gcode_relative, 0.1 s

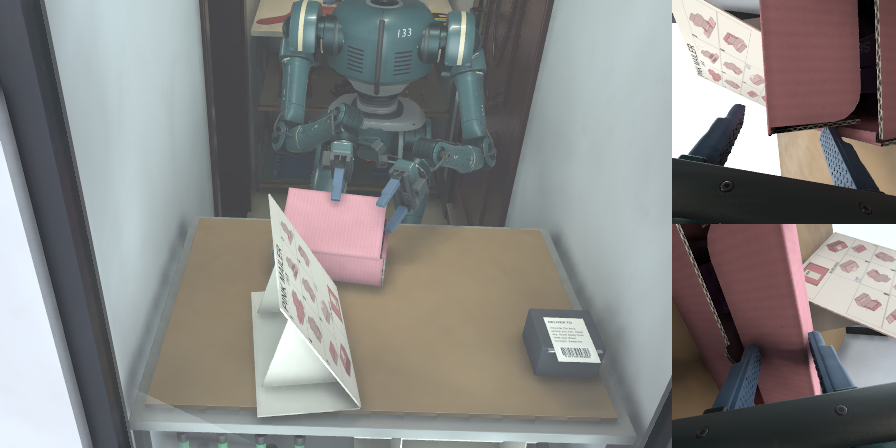R 624 -57 934, 81 -2 -58, 58 -1 81, 46. L 663 58 934, 85 -41 -33, -24 28 -93, 73. Base. Camera 1918 48 1769, -82 -7 -57, -11 99 4

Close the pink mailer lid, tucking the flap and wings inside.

T1 G91 G1 X-1.2 Y0.1 Z-4.0 A0.0 B0.0 C0.0 S45.9
T2 G91 G1 X0.0 Y0.0 Z0.0 A0.0 B0.0 C0.0 S75.5
